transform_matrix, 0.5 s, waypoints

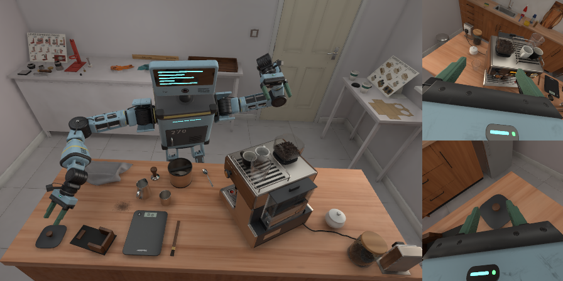R 556 -677 100, 61 -56 -56, -68 -74 1, 58. L 345 432 494, 88 8 -46, 9 -100 1, 110. Base. Camera 1243 -136 1075, -73 19 -66, 22 97 3
right matrix: 0.419 -0.675 0.608 0.556 -0.374 -0.738 -0.562 -0.677 0.828 0.008 -0.561 0.100; gripper: 0.058
left matrix: 0.461 0.092 0.882 0.345 0.048 -0.996 0.079 0.432 0.886 0.006 -0.464 0.494; gripper: 0.110
base: 0.000 0.000 0.000

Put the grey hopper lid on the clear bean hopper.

right matrix: 0.430 -0.669 0.606 0.585 -0.379 -0.743 -0.551 -0.707 0.819 0.008 -0.573 0.031
left matrix: 0.461 0.092 0.882 0.346 0.048 -0.996 0.079 0.432 0.886 0.006 -0.464 0.494
